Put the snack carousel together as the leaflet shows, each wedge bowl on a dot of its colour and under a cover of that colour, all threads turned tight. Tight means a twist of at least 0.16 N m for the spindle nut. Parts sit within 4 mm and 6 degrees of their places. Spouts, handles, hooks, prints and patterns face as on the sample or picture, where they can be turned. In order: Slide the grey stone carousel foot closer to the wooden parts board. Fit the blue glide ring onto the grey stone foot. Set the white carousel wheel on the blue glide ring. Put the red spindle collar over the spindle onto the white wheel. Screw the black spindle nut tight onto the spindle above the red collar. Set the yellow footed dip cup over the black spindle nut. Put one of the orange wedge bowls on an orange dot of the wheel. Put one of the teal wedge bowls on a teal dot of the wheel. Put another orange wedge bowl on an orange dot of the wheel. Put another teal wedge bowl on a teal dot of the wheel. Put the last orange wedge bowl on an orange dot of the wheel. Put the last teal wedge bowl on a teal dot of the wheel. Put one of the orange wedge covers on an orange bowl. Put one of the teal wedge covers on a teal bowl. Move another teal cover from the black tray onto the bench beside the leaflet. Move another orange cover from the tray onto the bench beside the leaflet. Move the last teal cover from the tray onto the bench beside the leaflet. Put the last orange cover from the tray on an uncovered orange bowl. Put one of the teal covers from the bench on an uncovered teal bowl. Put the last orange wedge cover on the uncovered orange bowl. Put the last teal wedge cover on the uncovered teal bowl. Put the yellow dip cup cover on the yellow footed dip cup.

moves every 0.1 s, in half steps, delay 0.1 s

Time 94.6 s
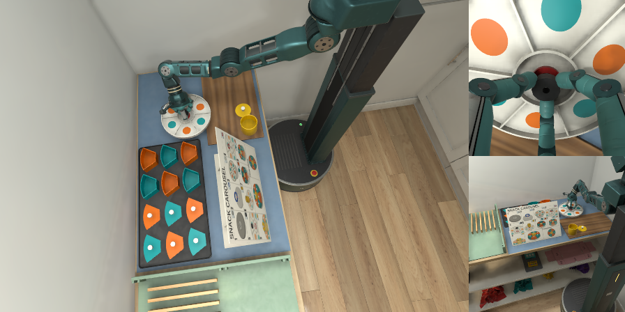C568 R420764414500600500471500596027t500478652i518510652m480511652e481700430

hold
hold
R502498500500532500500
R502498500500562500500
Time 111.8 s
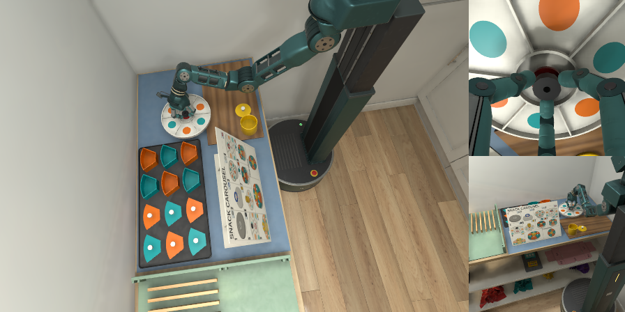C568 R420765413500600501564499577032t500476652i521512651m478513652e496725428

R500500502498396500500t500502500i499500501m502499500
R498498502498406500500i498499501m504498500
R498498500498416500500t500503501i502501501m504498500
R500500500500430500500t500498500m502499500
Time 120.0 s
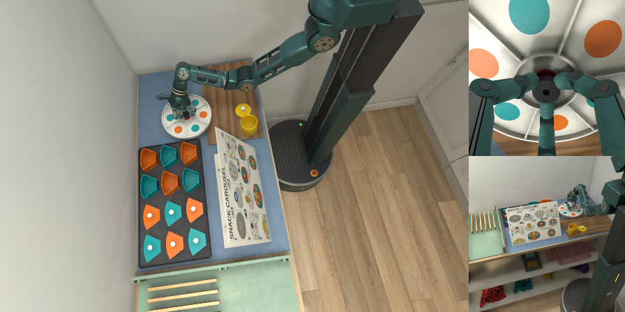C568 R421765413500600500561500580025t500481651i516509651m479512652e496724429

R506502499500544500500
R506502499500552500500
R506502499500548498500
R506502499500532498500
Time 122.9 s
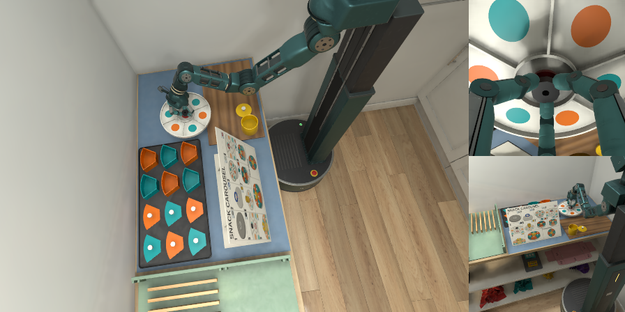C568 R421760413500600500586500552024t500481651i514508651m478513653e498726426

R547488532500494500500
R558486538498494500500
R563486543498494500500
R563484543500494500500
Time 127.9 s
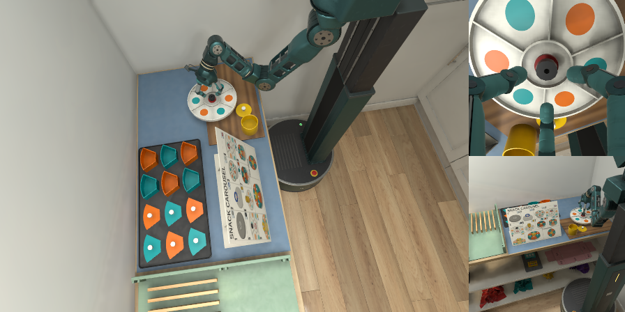C568 R453751434500600500579500561055t500464652i531518653m469518653e517735437

R569498441500494500500t500484500i514508500m486508500
R581500431500490500500t500488500i511506500m489507500
R586500428500488500500
R587500426500486498500
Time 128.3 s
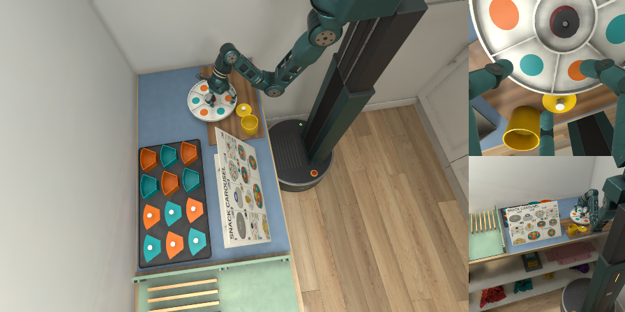C568 R468751421499600500576501565087t500447652i545526653m455526653e526740432

R586500428500484498500
R584502427500480498500
R584502429498478498500
R574504438498478500500
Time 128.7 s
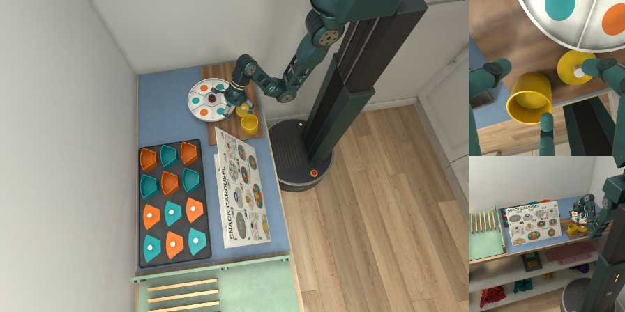C568 R486751406499600501567500574090t500446652i546527653m454527653e538744427

R561506451498478500500
R541510472500482498500
R523512488500486498500
R507510497
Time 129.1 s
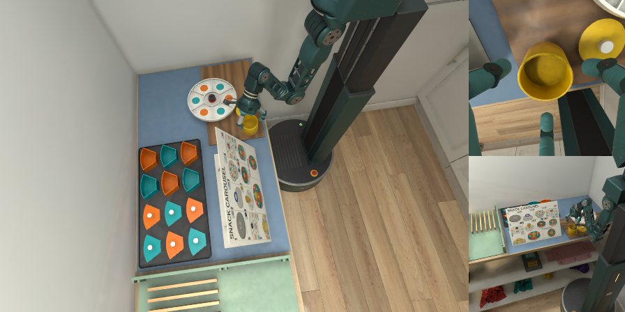C568 R497753397499600501556499583090t500446652i546527653m454527653e546746425

R502504500498498500500
hold
hold
R498510500
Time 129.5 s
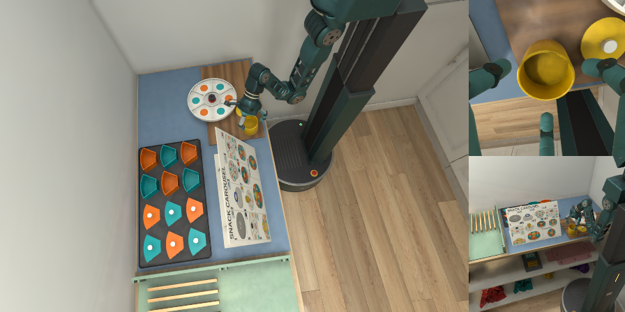C568 R498754397499600500554500584090t500446652i546527653m454527653e548746426

R498522500
R500532500
R500534498t500503500i498499500m502499500
R500528498t500509500i493496500m507496500
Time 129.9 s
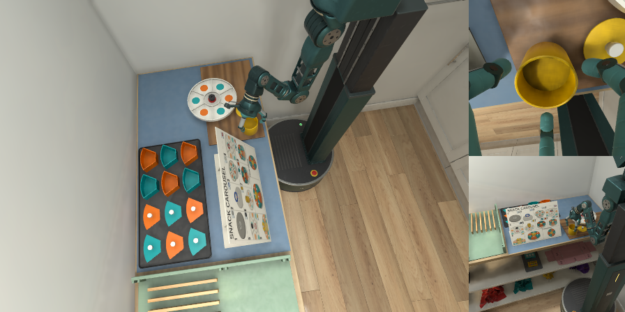C568 R498758397500600500554500584090t500446652i546527653m454527653e551747427

R500520500t500512500i490494500m510494500
R500510500t500512500i490494500m510494500
Rt500502499i497498499m503498499
Rt500505499i491495498m508495498
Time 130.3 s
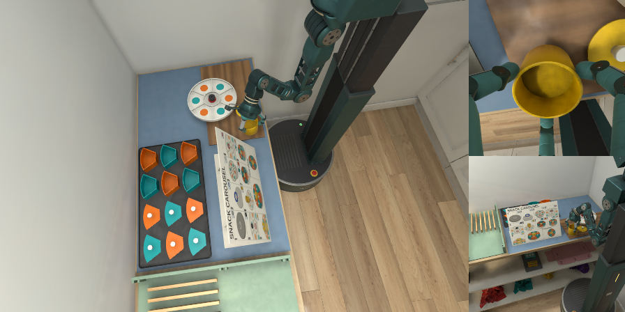C568 R498762397499600500554500584073t500456653i539523653m461523653e555747428

Rt500511497i485491496m515491496
R500502500t500513497i483490496m517490496
hold
Rm516491496
hold
R498498500
R495486497500502500500
R487470495498504502500
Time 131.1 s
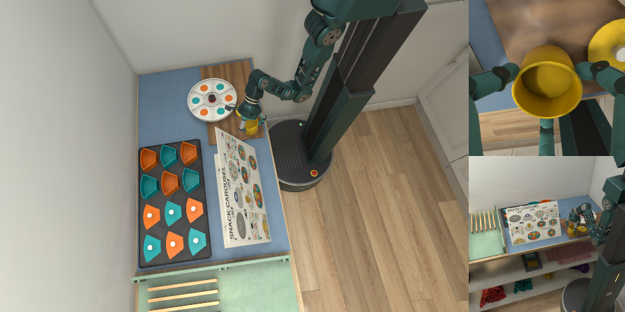C568 R498762397500600500554500584072t500456652i539522652m462522652e555747428

R471446500497510504500
R455430509497516505500
R438436532496522507500
R428454555499526506500
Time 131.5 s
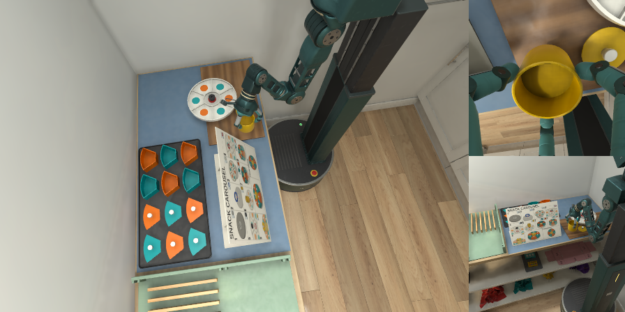C568 R492752397497600499560503580072t500456652i539522652m462522652e544746425

R422470572499526506500
R423478578499524506500
R423484578501522506500
R423484576501522504500
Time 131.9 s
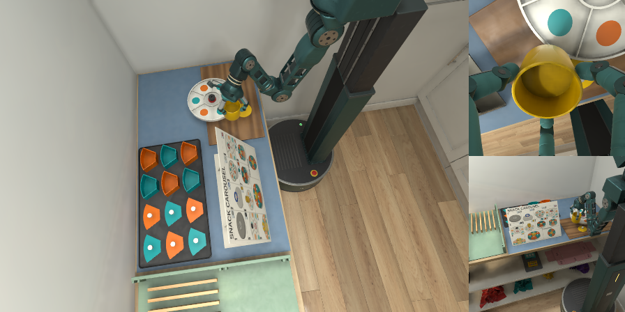C568 R476745411493600498573507568072t500456652i539522652m462522652e531742428

R423486576501520504500
R424490574501516506500
R433502566503512507500
R446512552503510505500
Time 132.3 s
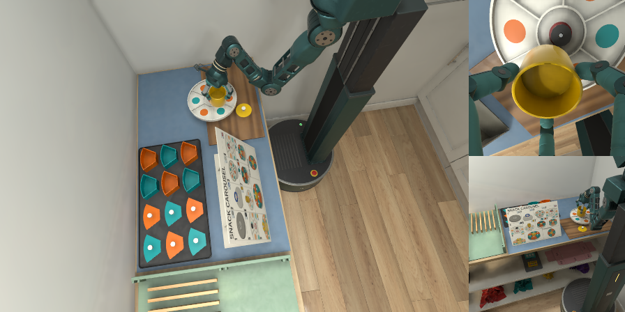C568 R460742427490599499582509557072t500456652i539522652m462522652e521738434

R469520530
R487522512
R500516502
hold
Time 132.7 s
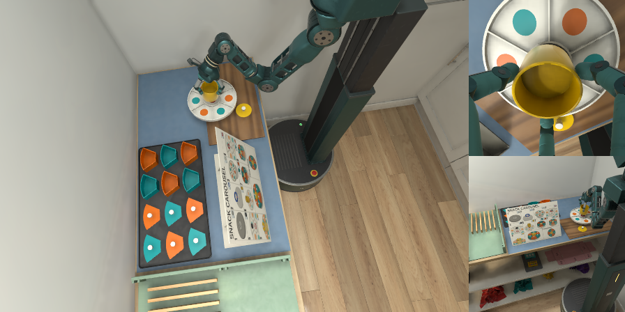C568 R452746434488599501584510553072t500456652i539522652m462522652e520737436

R500500500500502502500
hold
hold
R502510500
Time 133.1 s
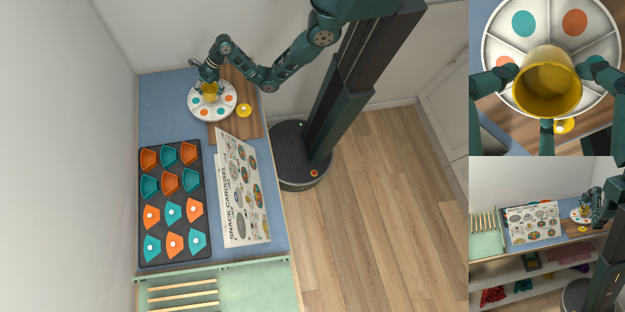C568 R452746435487599501584511553072t500456652i539522652m462522652e521737436

R502520500500498502500
R502524500
R504518501500500502500
R508512500
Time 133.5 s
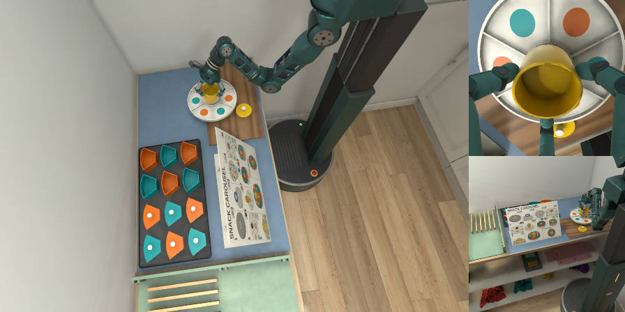C568 R453750435486599500584511553072t500456652i539522652m462522652e523739436

R511506498
R502504498500500492500
R492506500499500484500
R485510501500500480500i484489496
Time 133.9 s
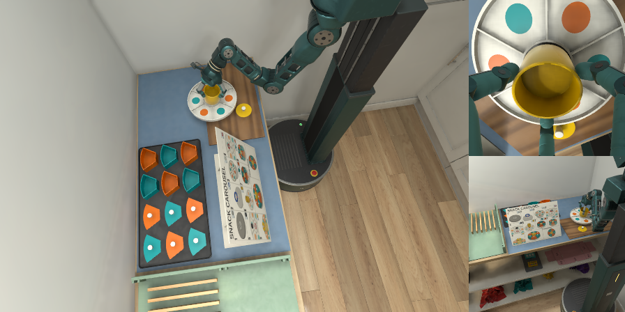C568 R454752434488599500584510553072t500456652i539522652m462522652e525739436

R485514501499500484500i484489496
R492508500500500490500i484489496
Ri484489496
Ri484489496
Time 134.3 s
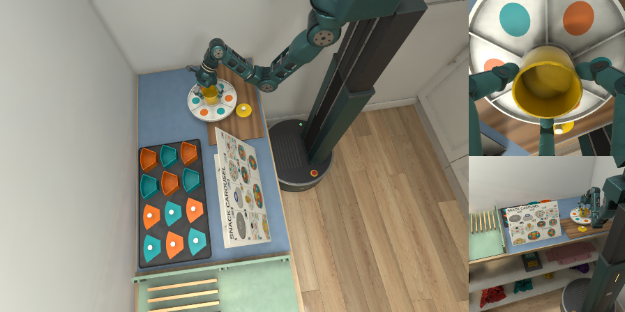C568 R452754435500600500585500553072t500456652i539522652m462522652e519736436

Ri484489496
Rt500509498i488492497m512493497
R500502500t500503499i496497499m504498499
Rt500499500i501500500m499500500
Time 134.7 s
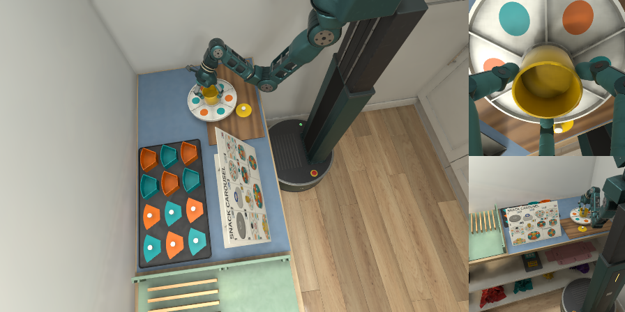C568 R452754435500600500585500553072t500456652i539522652m462522652e519736436

Rt500499500
Rt500498500i501501500m499501500
Rt500498500i502501500m498501500
Rt500495500i505503500m495503500
R500498500t500495500
